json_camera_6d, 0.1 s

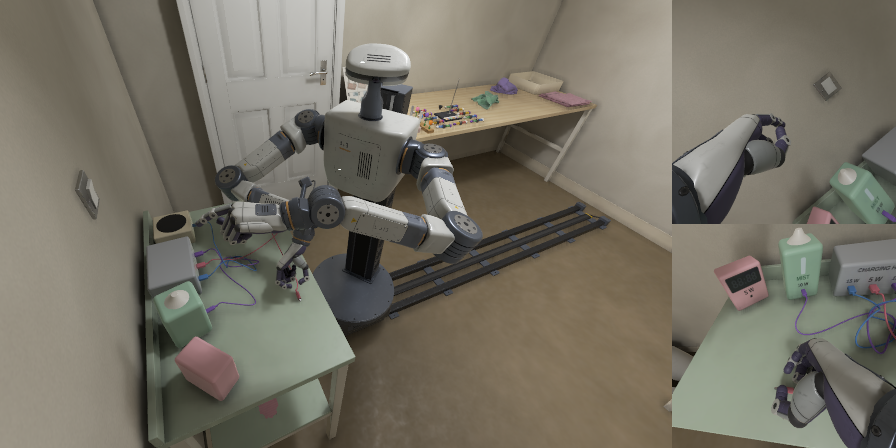R -122 197 957, 30 95 9, -95 31 -5, 9, tips 17 30 106, 18 64 108, 6 43 74, -10 40 67, -21 39 60. L -228 33 649, -67 63 40, 72 42 55, 0, tips 33 -78 95, 29 -109 121, 5 -40 63, -10 -37 59, -22 -37 54. Base. Camera 1598, 5 -75 -66
{"right": {"position": [-0.122, 0.197, 0.957], "rotation": [0.078, 0.068, -0.995, -0.949, 0.309, -0.054], "gripper": 0.009, "thumb": [0.017, 0.030, 0.106], "index": [0.018, 0.064, 0.108], "middle": [0.006, 0.043, 0.074], "ring": [-0.010, 0.040, 0.067], "little": [-0.021, 0.039, 0.060]}, "left": {"position": [-0.228, 0.033, 0.649], "rotation": [-0.177, -0.657, 0.733, 0.721, 0.420, 0.551], "gripper": 0.000, "thumb": [0.033, -0.078, 0.095], "index": [0.029, -0.109, 0.121], "middle": [0.005, -0.040, 0.063], "ring": [-0.010, -0.037, 0.059], "little": [-0.022, -0.037, 0.054]}, "base": [0.000, 0.000, 0.000]}

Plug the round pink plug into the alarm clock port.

{"right": {"position": [-0.119, 0.201, 0.970], "rotation": [0.230, 0.092, -0.969, -0.943, 0.266, -0.198], "gripper": 0.009, "thumb": [0.017, 0.029, 0.105], "index": [0.017, 0.064, 0.108], "middle": [0.006, 0.044, 0.074], "ring": [-0.010, 0.040, 0.067], "little": [-0.021, 0.039, 0.060]}, "left": {"position": [-0.228, 0.033, 0.649], "rotation": [-0.177, -0.657, 0.733, 0.720, 0.420, 0.552], "gripper": 0.000, "thumb": [0.033, -0.078, 0.095], "index": [0.029, -0.110, 0.122], "middle": [0.005, -0.040, 0.063], "ring": [-0.010, -0.038, 0.059], "little": [-0.022, -0.037, 0.054]}, "base": [0.000, 0.000, 0.000]}
